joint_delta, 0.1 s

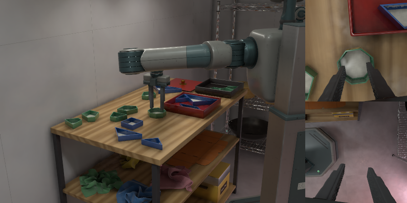R joints 126 64 -110 132 -70 90 32, 421 -319 228, 0 0 -100, 55 -84 0, 52. L joints 86 96 -96 132 -96 82 -5, 348 499 50, 0 0 -100, -65 -76 0, 48. Torso joints 625. Base. Camera -1235 878 637, 92 -21 -33, -22 -97 -1

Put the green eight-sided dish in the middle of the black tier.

L474492478497465464511500 B500500500
